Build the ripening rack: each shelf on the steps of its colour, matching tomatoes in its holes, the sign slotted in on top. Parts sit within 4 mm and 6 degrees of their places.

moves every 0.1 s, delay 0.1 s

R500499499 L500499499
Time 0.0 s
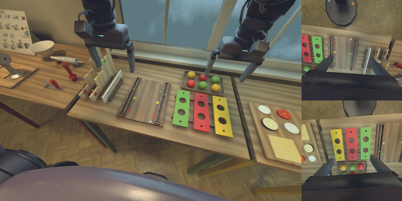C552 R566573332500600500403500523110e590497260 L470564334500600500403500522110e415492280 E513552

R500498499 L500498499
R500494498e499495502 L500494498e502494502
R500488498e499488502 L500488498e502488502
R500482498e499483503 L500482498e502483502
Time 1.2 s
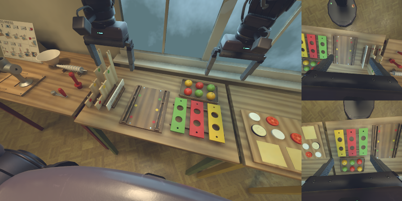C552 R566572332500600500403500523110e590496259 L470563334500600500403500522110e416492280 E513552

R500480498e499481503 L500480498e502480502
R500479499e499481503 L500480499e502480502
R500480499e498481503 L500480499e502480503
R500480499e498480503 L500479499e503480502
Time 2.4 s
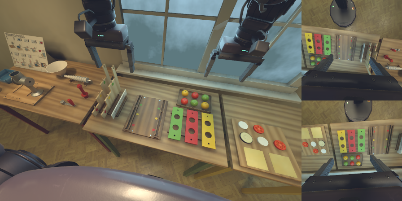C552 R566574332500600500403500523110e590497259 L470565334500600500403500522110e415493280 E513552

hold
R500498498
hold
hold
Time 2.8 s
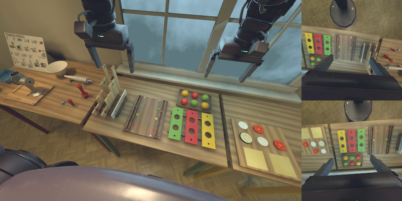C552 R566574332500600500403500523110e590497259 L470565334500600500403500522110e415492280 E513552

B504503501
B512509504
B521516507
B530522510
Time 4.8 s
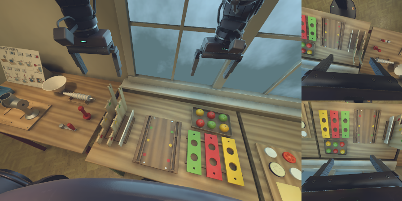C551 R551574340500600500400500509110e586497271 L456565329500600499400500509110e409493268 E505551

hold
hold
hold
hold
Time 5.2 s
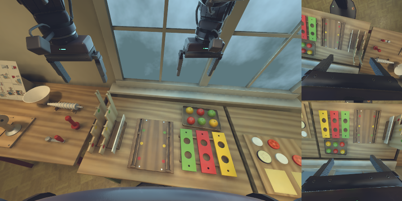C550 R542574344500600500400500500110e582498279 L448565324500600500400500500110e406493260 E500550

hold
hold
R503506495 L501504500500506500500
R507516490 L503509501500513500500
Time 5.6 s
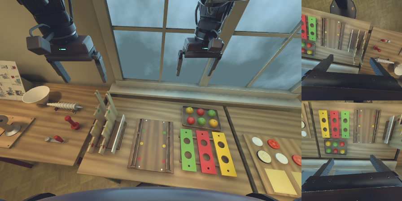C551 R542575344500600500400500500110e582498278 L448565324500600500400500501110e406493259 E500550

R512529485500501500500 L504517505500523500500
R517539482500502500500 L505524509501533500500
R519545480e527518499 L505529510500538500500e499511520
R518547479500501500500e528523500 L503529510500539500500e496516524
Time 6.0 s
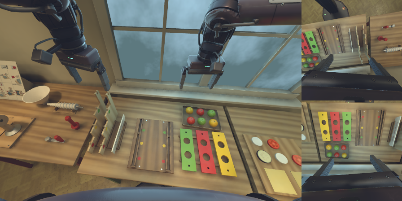C550 R547589337500600500400500502110e591503279 L449574328500600500409500541110e406494264 E500550

R518547478500502500500e529529502 L501528509501540500500e497514520
R518546478500502500478e527531501 L499528508501540500500e497514518
R518546477e526534501 L497528506500540500500e498514517
R518546477500502500500e525537499 L496527506500540500460e497515516
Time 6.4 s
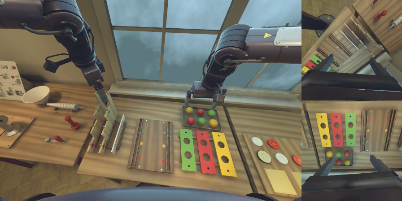C551 R555611328500600500400500504110e604515278 L450588332500600500450500587110e404501272 E500550

R519546478e523538497 L495526506501540500460e496517515
R519547479500501500500e521539495 L494527506501540500460e495517514
R518546479501502500500e518537493 L493526506500540500500e494519514
R518546478e517537490 L492526505500540500460e495519513
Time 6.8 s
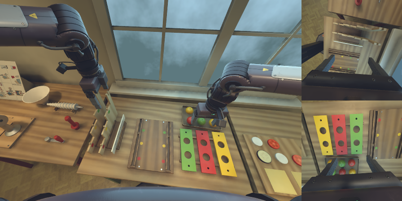C551 R564632319500600500400500507088e615532276 L447600335500600500510500600095e402508278 E500550

R518546478500501500500e515539487 L491527504501540500460e495519512
R518546479500502500500e513536486 L491526504501540500463e494522512
R518545479e510530485 L491526504500540500500e494522511
R517542480500501500500e507524487 L490527504500540500500e496520510
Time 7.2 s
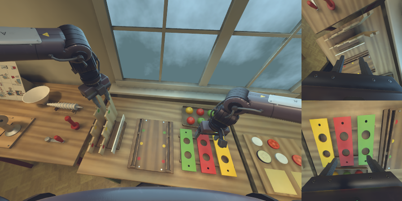C551 R572653310500600500400500510088e622548269 L444612338500600500566500575037e398517283 E500550

R512531485500501500500 L490528504500541500500e496521509
R507520490 L490528504500541500500e495522508
R503509495 L490527504501539500500e496521507
L490525504501536500500e496521506
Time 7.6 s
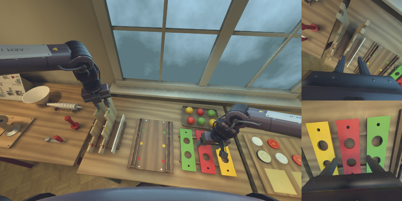C551 R577666304500600499401500511088e625556264 L439625340500600500597500522036e396526286 E500550

L493518502500527500500e498515505
L495511500500517500500
L498505499500508500500
hold
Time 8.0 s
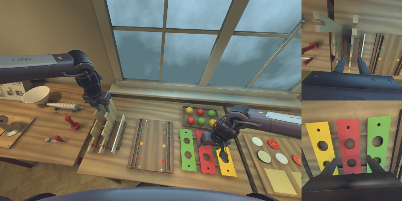C551 R577666304500600500401500511088e625556264 L437633341500600500599500487036e395533288 E500550

L500499499
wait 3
R499499499 L499499498
R499498498
L499499498
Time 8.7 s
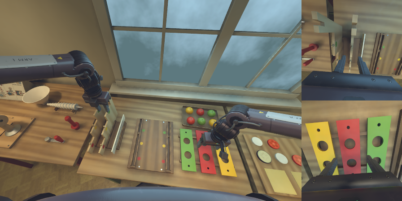C551 R577666304500600500401500511088e625556264 L437633342500600500599500486036e395533288 E500550

hold
hold
L499505499
L499511499500499500500e499511503
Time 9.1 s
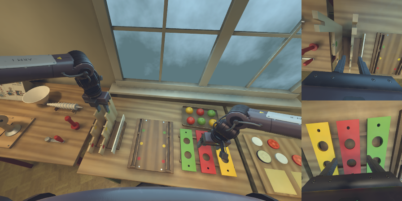C550 R577666304500600500401500511088e625556264 L437633341500600500599500486036e394533288 E500550

L499516499e498517504
L498518499
L499519499
L500519499501499500500
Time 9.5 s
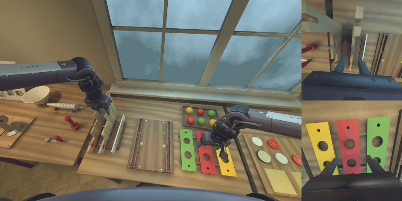C551 R577666304500600500401500511088e625556264 L436642341500600499599500487036e394539289 E500550

L500516499
L500512498500500499464
L499506498
L499502499
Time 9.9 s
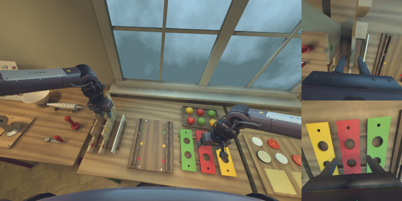C551 R577666304500600500401500511088e625556264 L436647341500600500599499488032e394542290 E500550

hold
hold
hold
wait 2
L500492499
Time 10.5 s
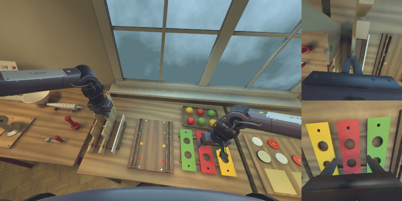C551 R577666304500600500401500511088e625556264 L436647341500600500599500488009e395542290 E500550

L500483499
L504474498
L510469496
L523468493501501500500
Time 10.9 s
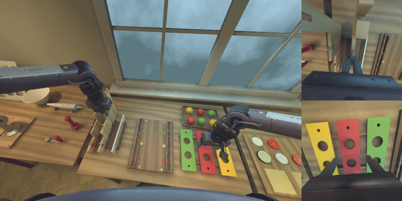C551 R577666304500600500401500511088e625556264 L437641341501600500599499488009e394539289 E500550

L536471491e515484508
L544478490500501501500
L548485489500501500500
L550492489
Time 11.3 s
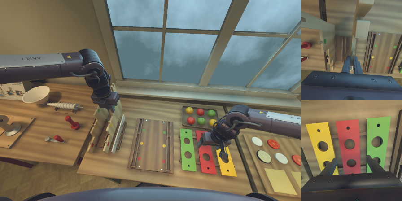C550 R577666304500600500401500511088e625556264 L451629338500600501599500487009e399533292 E500550

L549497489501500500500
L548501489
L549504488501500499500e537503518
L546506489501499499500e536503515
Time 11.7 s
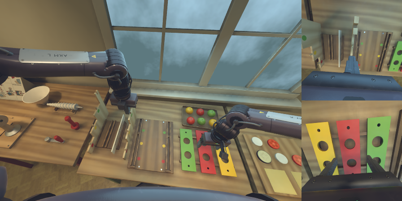C551 R577666304500600500401500511088e625556264 L473627334500600502599501487000e412533300 E500550

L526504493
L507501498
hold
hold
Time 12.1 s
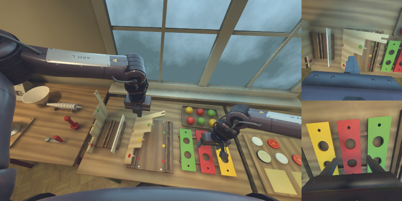C551 R576666304500600500401500511088e624556264 L486629331500600502599500487000e421533304 E500550

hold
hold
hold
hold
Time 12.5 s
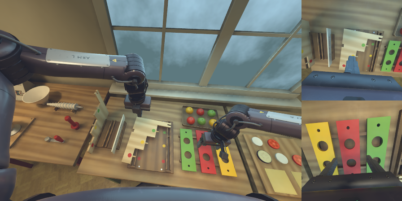C551 R577665304500600500401500511088e625556264 L486629331500600502599500487000e422533304 E500550

hold
L502505501500494500540
L508511503500486500540
L517521506500475500540
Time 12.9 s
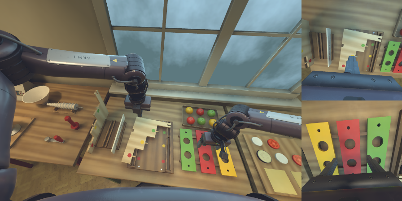C550 R577666304500600500401500511088e625556264 L487630332500600502600500491000e422534304 E500550

L524528510500465499540
L527533511500460499540
R499499499 L527534512500459499540
L527533511500459499527
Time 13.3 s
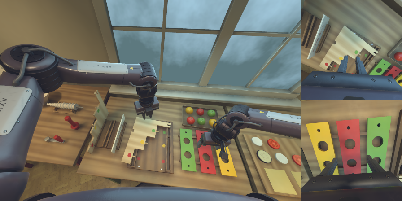C551 R577666304500600500401500511088e625556264 L497642336500600502592500540031e433545308 E500550

L527533511500459499500
L527532511500460499500
L525530510500462499500
L518522507500471500500
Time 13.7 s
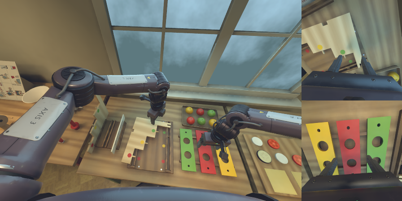C551 R577665304500600500401500511088e624556264 L511659342500600500544500590058e453564308 E500550

L511514504500482500500
L505506502500491499500
hold
hold
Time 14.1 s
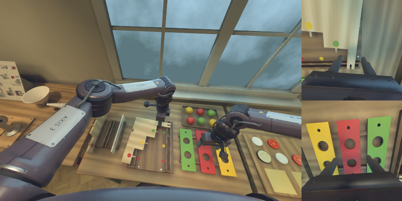C551 R576666304500600500401500511088e624556264 L515665344500600500521500598058e458567306 E500550

hold
L499507498501501500500
L499516498
L499521499
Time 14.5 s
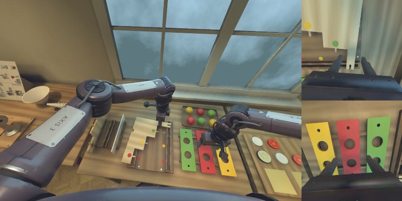C551 R576665304500600500401500511088e624556264 L516666344500600500521500598058e458568306 E500550

L498522499
L499520498
L498516499500500500460
L499509499500500500460
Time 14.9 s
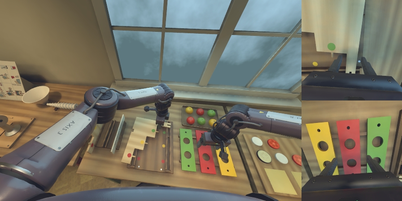C551 R576666304500600500401500511088e624556264 L515676344500600500521500598058e461574304 E500550

L499503498500500500460
hold
hold
L499498498500500500460
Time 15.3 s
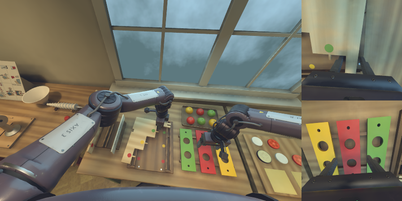C551 R576666304500600500401500511088e624556264 L515679344500600500521500598044e463575303 E500550

L499498499500500500468
hold
R499499499 L498499498
hold
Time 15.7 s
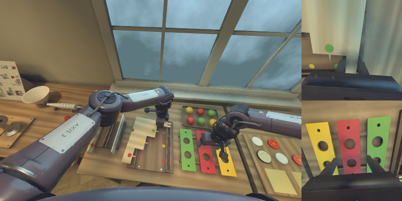C551 R576666304500600500401500511088e624556264 L516679344500600500521500598032e463575303 E500550

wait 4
L498498498
hold
L498498498
hold
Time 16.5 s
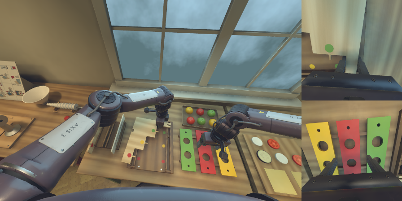C551 R576666304500600500401500511088e624556264 L515679344500600500521500598032e463575303 E500550

L498498498
L498497498500500500500
L500492498500500497500e494493504
L502484498499500494500
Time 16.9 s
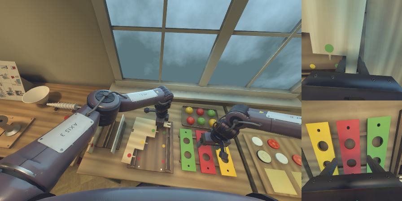C551 R576666304500600500401500511088e624556264 L516678344501600500521500598032e462575303 E500550

L503476498498500489500
L505468498497499485500
L506465498497499483500
L507467498497500483500
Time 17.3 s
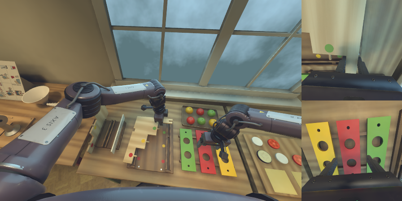C551 R576665304500600500401500511088e624556264 L518666344521598498520498598032e448570307 E500550

L506475498497500487500
L504483498498500491500
L502491498
hold
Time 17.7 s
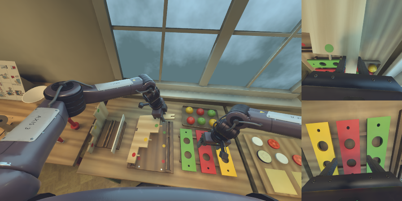C551 R577665304500600500401500511088e625556264 L521657344538592495519497598032e436569307 E500550

hold
hold
L498499498499500501500
hold
L500497498499500499500
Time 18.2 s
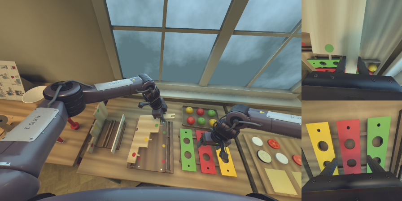C551 R577665304500600500401500511088e625556264 L521657344538592495520497598032e435569307 E500550

L501492499499500495500
L503484499498499490500
L506476498497499484500
L508471498497500480500
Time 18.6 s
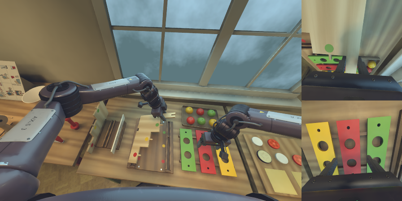C551 R576665304500600500401500511088e624556264 L522653344546589494519497598032e431570306 E500550

L508470499496500478500
L508471499496499477500
L508474499496499477500e483514489
L508477499496499478500e489515490
